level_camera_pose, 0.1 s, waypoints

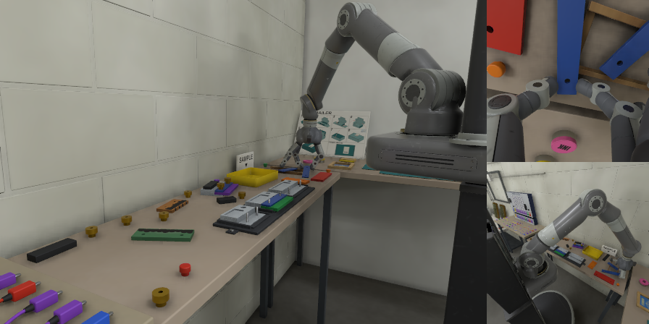R 288 256 1445, 0 100 9, -97 -2 24, 21, tips 0 -24 175, 30 108 170, 0 20 178, -30 106 170. Base. Camera 1085, 0 17 99, 100 -1 0
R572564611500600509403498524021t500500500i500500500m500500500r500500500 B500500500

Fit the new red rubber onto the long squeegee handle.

R572563612499600507403497524007t500518493i500495503m500475489r500494503 B500500501
